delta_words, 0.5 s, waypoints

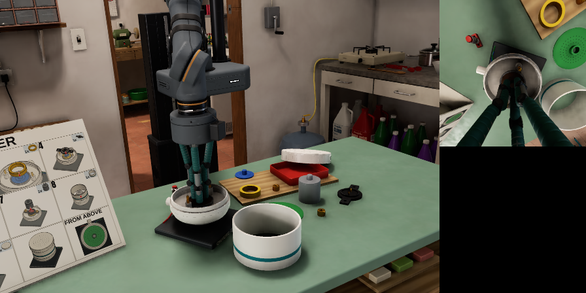R -71 419 861, 0 100 0, 87 0 50, 12. Camera 499, -2 33 94, 100 6 0

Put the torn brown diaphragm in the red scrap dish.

R right 1 up 47 away 1 close 5
